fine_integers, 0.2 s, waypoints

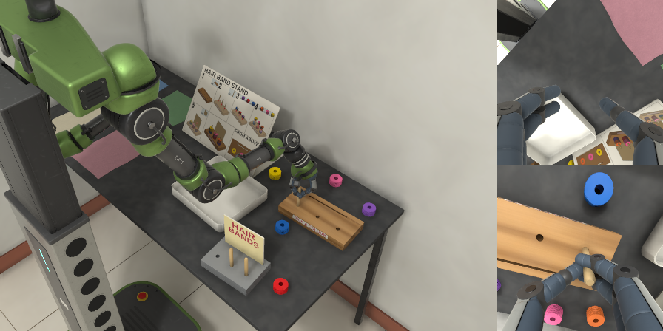R 621 -316 882, 0 0 -100, -43 90 0, 0, tips 0 -4 143, 12 3 145, -12 3 145. L 360 201 994, 0 0 -100, 71 71 0, 50, tips 0 34 145, 12 -33 146, -12 -33 146. Base. Camera -409 -1071 2214, 52 51 -69, 70 -71 0
62122,-31581,88213,6989,-30616,1,0,0,-357,14271,1152,255,14454,-1151,254,14489,36028,20138,99351,-11978,-29026,52,5000,0,3397,14501,1152,-3313,14637,-1151,-3314,14637,0,0,0

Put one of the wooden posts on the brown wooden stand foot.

62117,-31558,87671,6993,-30624,9,0,0,607,13793,1152,-512,14067,-1151,-601,14088,36045,20148,99342,-11978,-29029,55,4977,0,3437,14476,1151,-3276,14632,-1151,-3277,14632,-1,14,0
